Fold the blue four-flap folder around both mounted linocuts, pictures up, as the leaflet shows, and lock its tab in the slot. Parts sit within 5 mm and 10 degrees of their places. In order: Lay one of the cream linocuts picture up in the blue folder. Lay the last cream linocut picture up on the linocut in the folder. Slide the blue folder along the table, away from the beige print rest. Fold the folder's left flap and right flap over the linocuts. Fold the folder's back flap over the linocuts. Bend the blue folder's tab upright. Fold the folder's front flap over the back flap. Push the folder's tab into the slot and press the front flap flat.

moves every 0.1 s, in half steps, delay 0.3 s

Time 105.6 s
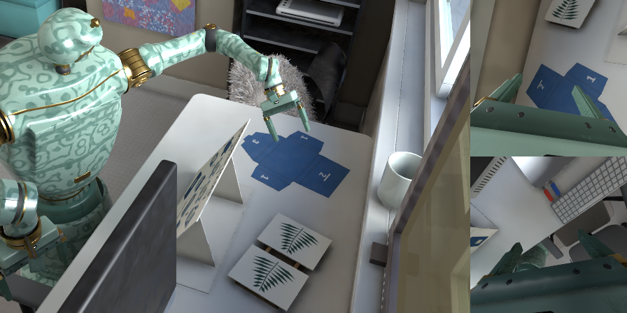C541 R418708388501600500433500426110e353676408 L564726540551571451426565517100e494693627

L494496501502498450500
L494494501502498452500
L496494499500500469500
L498496500
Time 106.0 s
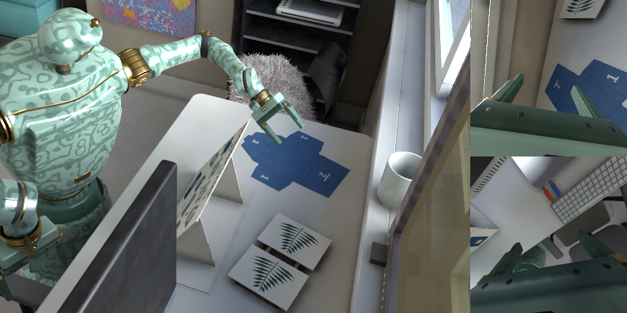C541 R418708388501600500433500426110e353676408 L563725540574548452454587517095e489701631

hold
hold
B500501500
B500508500
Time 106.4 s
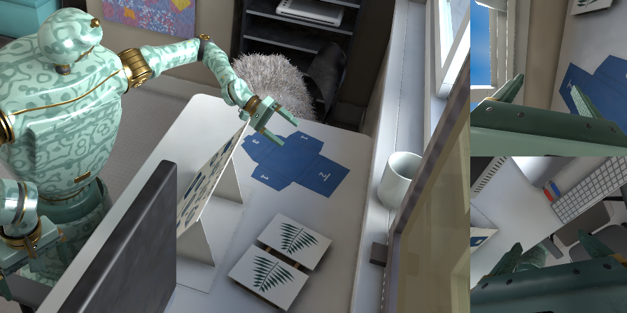C541 R418708388501600500433500426110e353676408 L562724540581534453470594517095e488704632

B499521500
B499534500
B499544501
B499550501
